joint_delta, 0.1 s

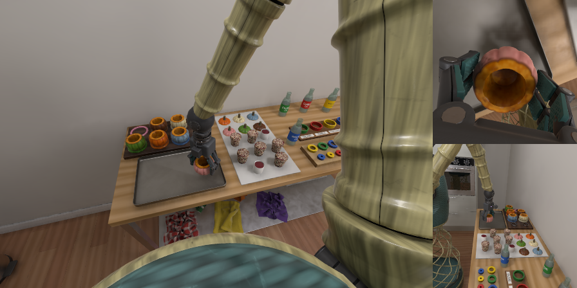R joints 147 5 21 130 -38 -25 98, 541 -93 82, 0 1 -100, -74 -68 0, 83. Torso joints 650. Base. Head -16 45. Camera 127 -24 621, 68 -20 -71, -28 -96 0

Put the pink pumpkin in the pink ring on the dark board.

R491508537439524435488497 B500500500
